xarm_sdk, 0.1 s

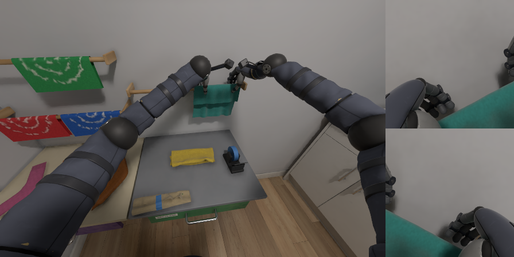R 772 -196 1168, 35 28 -89, 91 13 40, 46, tips 15 16 125, 21 77 125, 4 77 125, -12 78 122, -27 80 109. L 753 -57 1169, 42 -17 -89, -91 -13 -40, 46, tips 15 -16 125, 21 -77 125, 4 -77 125, -13 -78 122, -28 -79 110. Base. Head 0 39. Camera 136 0 1407, 78 0 -63, 0 -100 0
right.set_servo_cartesian([772.4, -195.6, 1167.9, 156.0, -12.1, 103.5])
right.set_gripper_position(408)
right.move_thumb(14.7, 16.2, 124.6)
right.move_index(21.1, 77.2, 125.2)
right.move_middle(3.6, 77.3, 125.2)
right.move_ring(-12.3, 78.2, 121.5)
right.move_little(-27.3, 79.6, 109.5)
left.set_servo_cartesian([752.7, -56.9, 1168.8, -155.9, -12.1, -87.2])
left.set_gripper_position(405)
left.move_thumb(15.1, -16.2, 124.8)
left.move_index(20.9, -76.7, 125.4)
left.move_middle(3.6, -77.2, 124.8)
left.move_ring(-12.6, -78.1, 121.5)
left.move_little(-27.8, -79.4, 109.5)
base.move(0.0, 0.0, 0.0)
head.move(0.0, 39.0)

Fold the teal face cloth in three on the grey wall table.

right.set_servo_cartesian([775.3, -196.0, 1167.1, 161.2, -12.3, 102.4])
right.move_thumb(14.8, 17.0, 124.6)
right.move_index(21.1, 76.5, 125.2)
right.move_middle(3.7, 77.4, 125.2)
right.move_ring(-12.3, 78.1, 121.5)
right.move_little(-27.4, 78.9, 109.5)
left.set_servo_cartesian([754.7, -57.2, 1167.0, -161.1, -12.3, -86.1])
left.set_gripper_position(408)
left.move_thumb(15.2, -16.2, 124.9)
left.move_index(20.9, -76.8, 125.4)
left.move_middle(3.7, -77.0, 124.7)
left.move_ring(-12.9, -77.4, 121.6)
left.move_little(-27.8, -79.5, 109.5)
base.move(-0.2, 0.0, 0.0)
